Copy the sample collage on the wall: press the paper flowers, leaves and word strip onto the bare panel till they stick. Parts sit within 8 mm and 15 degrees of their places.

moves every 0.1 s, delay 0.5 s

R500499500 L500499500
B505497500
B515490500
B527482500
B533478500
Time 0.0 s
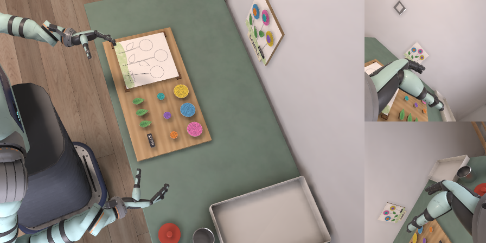C568 R508795322541495591585538464081t513490603i518589604m503590605e402809269 L461796435564489424423497436081t513510603i518411604m503411605e343800463

B530480500
B519487500
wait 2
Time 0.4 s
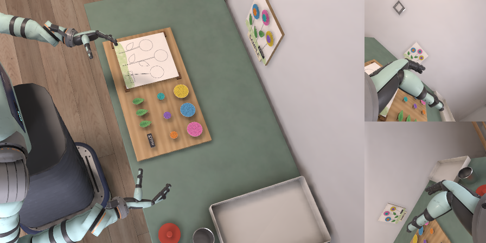C568 R513794322541495591585537464081t513490603i518589604m503590605e410809268 L466796434564488424423498436081t513510603i518411604m503411605e351800462

hold
hold
hold
hold
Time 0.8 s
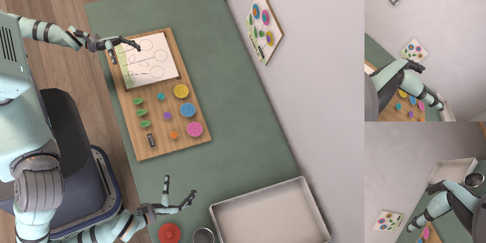C568 R529796318541495591585539464081t513490603i518589604m503590605e420809266 L482797431564490424423496436081t513510603i518411604m503411605e361800460

hold
hold
hold
hold
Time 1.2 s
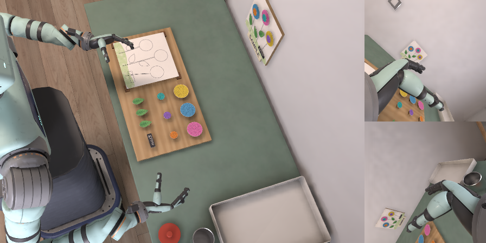C568 R524794319541495591585538464081t513490603i518589604m503590605e420809266 L477796432564488424423497436081t513510603i518411604m503411605e361800460

R500501500 L500501500
R502508500e500506498 L502507500e500507501
R502515500e501513496 L502515500e500515502
R501522500e500518496 L501522500e501520502
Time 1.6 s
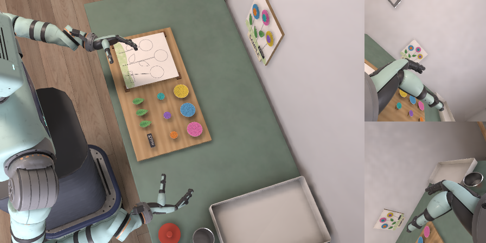C568 R525795319541495591585538464081t513490603i518589604m503590605e420809266 L479796432564489424423497436081t513510603i518411604m503411605e361800460

R500525500e499518497 L500525500e501520502
R500522500500500500500e500517497 L500522500e501519502
R499518500e500517498 L500518500e500519502
R499517500e500517498 L500517500e500519501
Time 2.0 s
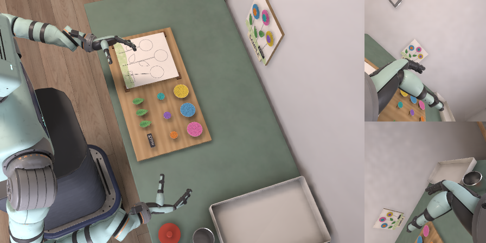C568 R525799319541495591585538464081t513490603i518589604m503590605e420811265 L479800432564489424423497436081t513510603i518411604m503411605e361803460

R500516499e500517498 L499516500e500519501
R500511499e502517498 L499511499e499518501
Re501510498 Le500511501
hold
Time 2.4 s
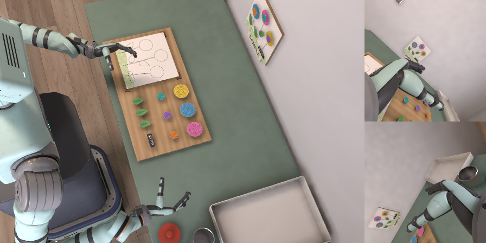C568 R525810319541495591585538464081t513490603i518589604m503590605e420819264 L479811432564489424423497436081t513510603i518411604m503411605e362812461

hold
hold
hold
L500499500
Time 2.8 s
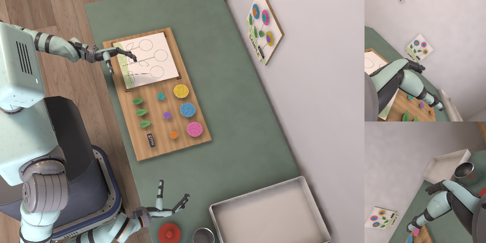C568 R525815319541495591585538464081t513490603i518589604m503590605e420826263 L479817432564489424423497436081t513510603i518411604m503411605e361819462

Li499500500m500506500
R500499500 Li498500500m500528495
Li496500500m501547477
Li496500500m502542464
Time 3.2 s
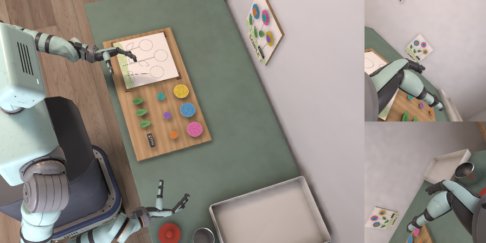C568 R525815319541495591585538464081t513490603i518589604m503590605e420826263 L478816432564489424423497436081t513510603i518411604m503411605e361819462

Lm503523467
hold
Lm500502493
Lm500501495
L500499499t500498501i500503501
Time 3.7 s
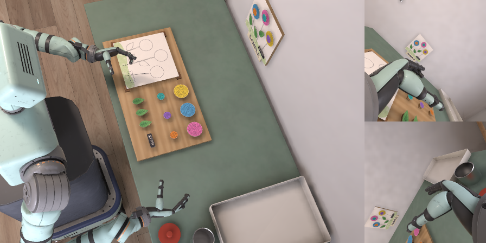C568 R525815319541495591585538464081t513490603i518589604m503590605e420826263 L479816432564489424423497436067t513510603i515411604m502450592e361819462

L502497496502501501500t500492501i500508499m500500498
L504495491505502502500t500490498i500512493
L506495485509502504500t500488494i500512489
L508496480511503506500t500492494i500510488
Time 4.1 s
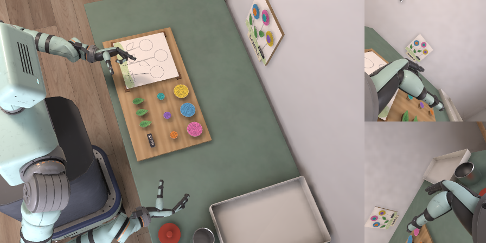C568 R525815319541495591585538464081t513490603i518589604m503590605e420826263 L479816432564489424423497436060t513511603i513412604m505464565e361819462

L511499475513504507500i500510493
L512501472516505507500t497503492i501509497e524516490
L512503471517505507500i500502499e528514493
L512504471516504508500t499500488i500503499e532513493
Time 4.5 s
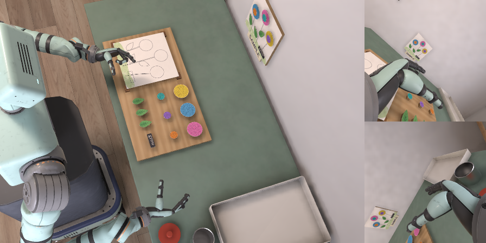C568 R525815319541495591585538464081t513490603i518589604m503590605e420826263 L480815429563495422422499437047t512503603i513425601m505464563e363822459

L512505471516504508500t500493492e535511493
L512506471516505508500t500492497i500501500e537509493
L512507471516505508500i501507499m500500499
L512508471517505508500t500499499i500500501m500499500
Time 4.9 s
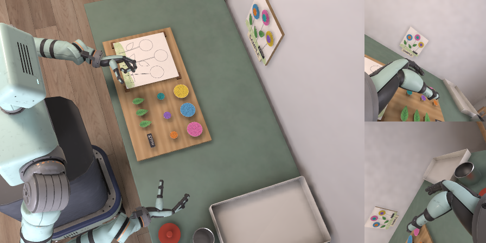C568 R525815319541495591585538464081t513490603i518589604m503590605e420826263 L485816417557518420418502442030t514493601i514437592m505464563e374829454

L512509472517505508500t500496498i500503499m500500499
L512509472516505508500t501488496i502508497m500500498
L511510472516505508500t500497499i500498500m500500501
L511511472516505508500t500501500m500500501
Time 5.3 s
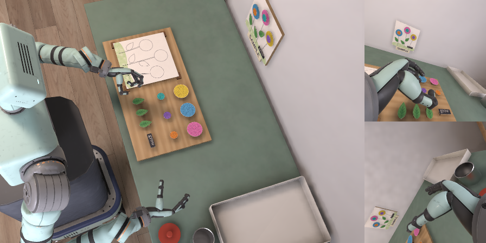C568 R525815319541495591585538464081t513490603i518589604m503590605e420826263 L491820405548543424414504449024t513487592i514438591m505464563e390834451

L511512472516505508500t500504501
L510512473516505507500
L509512476514504506500e533491486
L507512481512503506500e532487495
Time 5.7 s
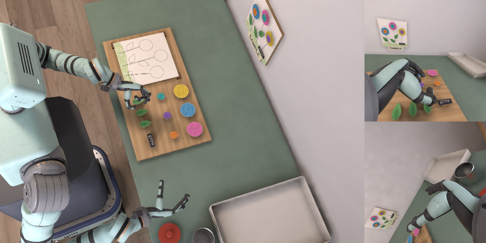C568 R526815319541495591585538464081t513490603i518589604m503590605e420826263 L498826392535566434410504456013t514480590i515445590m505463561e409835445

L505509487509503505500e524488497
L503506492506502503500e516492498
L500503497503501501500e508496500
hold
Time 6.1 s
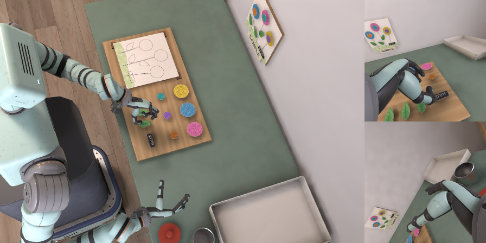C568 R526815319541495591585538464081t513490603i518589604m503590605e420826263 L503834379520585452407502464019t514483590i514439591m505463562e425833437

L499498501500500500500
hold
L499499501
L499504500e501498504
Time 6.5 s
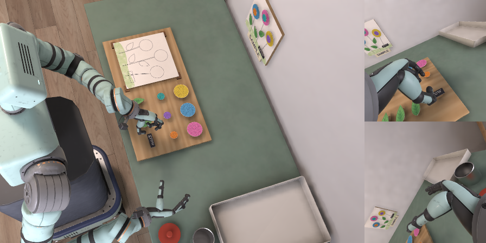C568 R526815319541495591585538464081t513490603i518589604m503590605e420826263 L505838375514591460405500467019t514483590i514439591m505463562e432829437

L500510500e501497508
L500517500e498499508
L500522499e495501506
L500525499
L500524499
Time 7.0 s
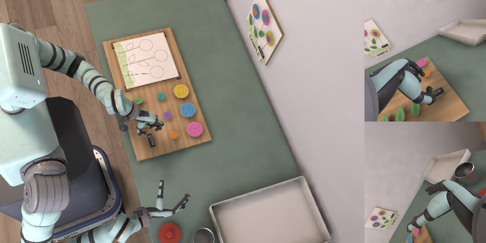C568 R526815319541495591585538464081t513490603i518589604m503590605e420826263 L505838375514591460405500467019t514483590i514439591m505463562e433829437

L500518499
L499512500499501500500
L499506500
hold
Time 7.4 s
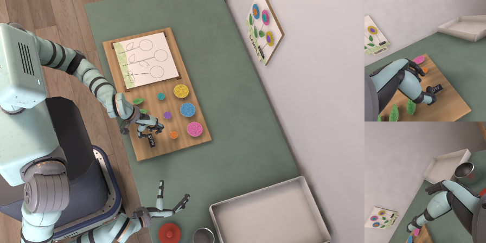C568 R526815319541495591585538464081t513490603i518589604m503590605e420826263 L506847375514591461406500467019t514483590i514439591m505463562e431829440

hold
hold
hold
hold
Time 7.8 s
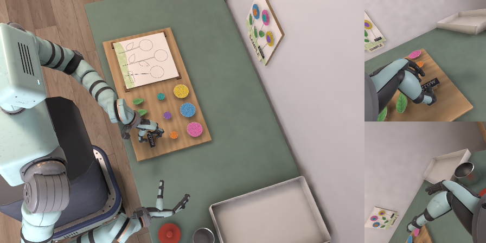C568 R526815319541495591585538464081t513490603i518589604m503590605e420826263 L506855374513591460405500468019t514483590i514439591m505463562e430830440

L498497501
hold
L499497501
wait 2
L499504501500500499500t500497500i500503500
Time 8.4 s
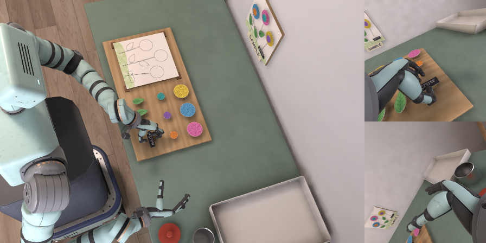C568 R526815319541495591585538464081t513490603i518589604m503590605e420826263 L506855374513591460405500468019t514483590i514439591m505463562e430830440

L499509501t501492500i501508500
L498507501t500494500i500503500
L499503501t500498499i500501499m500500498
Lt501500500i500504500m499500500
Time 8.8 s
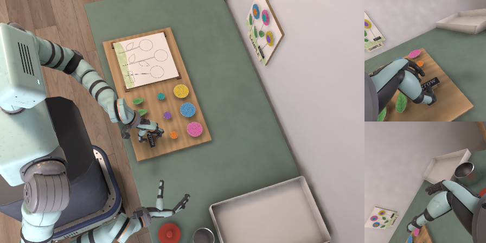C568 R526815319541495591585538464081t513490603i518589604m503590605e420826263 L506855374513591460405500468019t514483590i514439591m505463562e430830440

Lt500499500m500500501
Lt500498501m500500501
Lt500496500i500503500
hold
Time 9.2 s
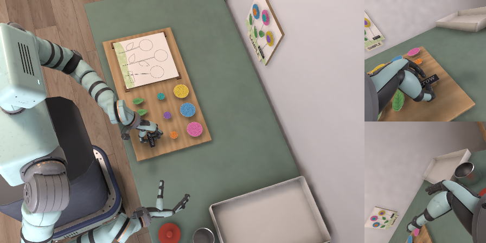C568 R526815319541495591585538464081t513490603i518589604m503590605e420826263 L506858375514591460405500468011t514477590i514443591m505463562e429830440

Lt500498500i500502500
Lt500500499i500502499m500500499
Lm500500498
Lt500499499i500503499m500500497
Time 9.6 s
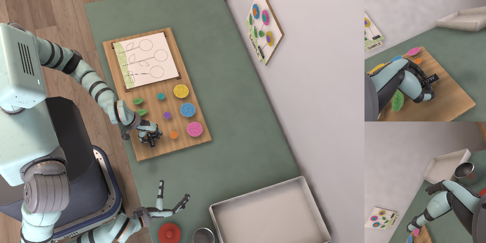C568 R526815319541495591585538464081t513490603i518589604m503590605e420826263 L506858375514591460405500468006t515475591i515448592m505464562e429830440

L499498500t500498499
L498497500m500500498
Lm500500498
L499497500
L499496501
L499496501
L499495501
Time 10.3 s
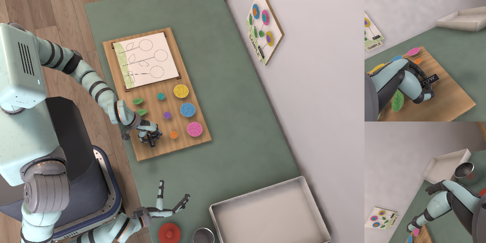C568 R526815319541495591585538464081t513490603i518589604m503590605e420826263 L506858375514591460405500468006t514475590i515449592m505464559e429830440

L499492500
L499490500e504498501
L499492501
hold
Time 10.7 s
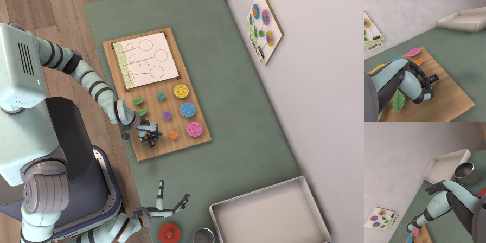C568 R526815319541495591585538464081t513490603i518589604m503590605e420826263 L506857375514591460405500468006t514475590i515449592m505464558e429830440

hold
hold
L497497505
L496495510
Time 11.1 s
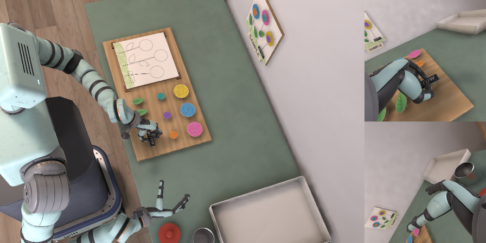C568 R526815319541495591585538464081t513490603i518589604m503590605e420826263 L506854375514591460405500468006t514475590i515449592m505464558e430830441

L494494517
L492494524
L491495529
L491495532e487493527
L490496534e486491529
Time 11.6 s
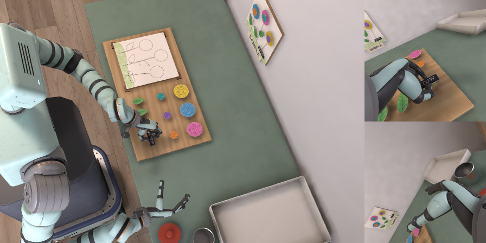C568 R526815319541495591585538464081t513490603i518589604m503590605e420826263 L506854376514591460405500468006t514475590i515449592m505464558e429830442

L490497534500499500500e483490528
L490497534
L490497534
L490498534
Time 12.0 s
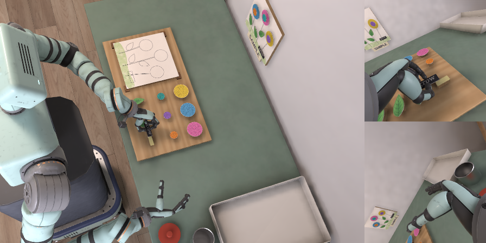C568 R526815319541495591585538464081t513490603i518589604m503590605e420826263 L502852387514590460405500468006t514475590i515449592m505464558e423828452

L490499533
L490500533
L490500534
L490500534
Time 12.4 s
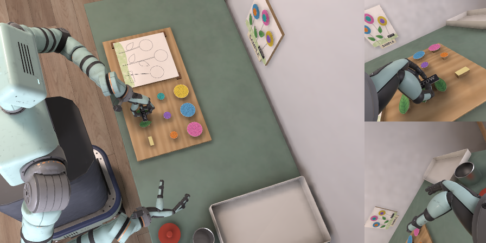C568 R526815319541495591585538464081t513490603i518589604m503590605e420826263 L497851402514590460406501467006t514475590i515449592m505464558e414823464

L490501533
L490502534e481478519
L490503533500499501500e483478517
L491504529e485482512
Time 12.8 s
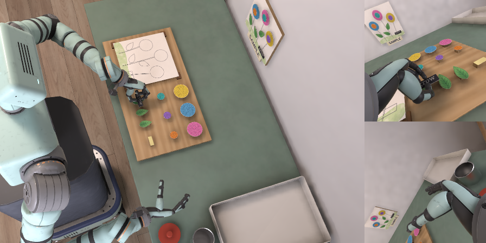C568 R526815319541495591585538464081t513490603i518589604m503590605e420826263 L492851417514590460405500467006t514475590i515449592m505464558e404816474

L493504525e487486509
L495504518e490490506
L496504512e494494503
L498501506e497497502
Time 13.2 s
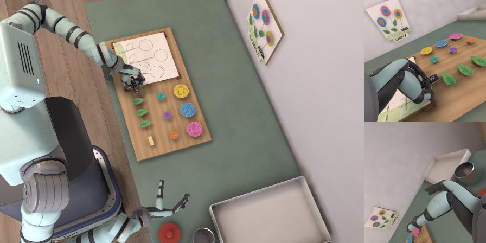C568 R525815319541495591585538464081t513490603i518589604m503590605e420826263 L487853433514590460406500467006t514475590i515449592m505464558e395807481

Le499499501
hold
L499499499
L499500499
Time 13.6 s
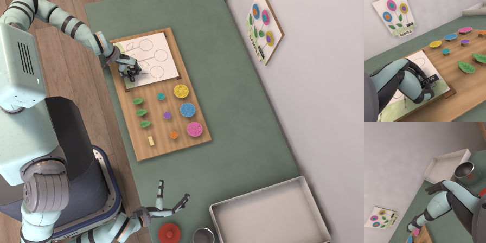C568 R525815319541495591585538464081t513490603i518589604m503590605e420826263 L484855441514590460406500467006t514475590i515449592m505464558e390802484

L500503500499499504500
L502507500498499507500
L502506500499500505500
L500505500
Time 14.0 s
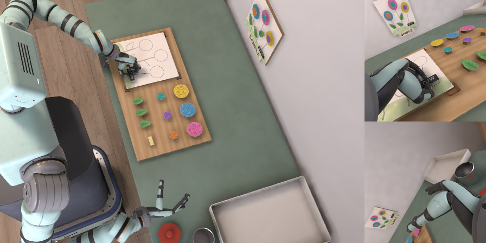C568 R525815319541495591585538464081t513490603i518589604m503590605e420826263 L484855442514591460406500467006t514475590i515449592m505464558e390802484

L499503499500500500500
L499502499
hold
hold
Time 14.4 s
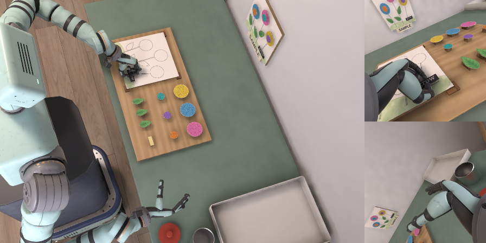C568 R526815319541495591585538464081t513490603i518589604m503590605e420826263 L484858442508590458406493466006t514475590i515449592m505464558e393802484

hold
L499502500t500499500i500502499
Lt500499500i500501500
Lt500501500i500499500
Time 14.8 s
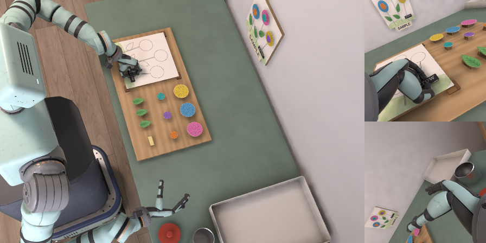C568 R525815319541495591585538464081t513490603i518589604m503590605e420826263 L485859442508590458406493466006t515475590i515449591m505464558e393803484

L499501499t500502500i500498500
L499500499t499503501i499497501
Lt499504501i499496501
L498498500t499506500i498490501m500500502
L498497500501500500500i499488501m500500503
L499493498507500498500i499490501m500500504
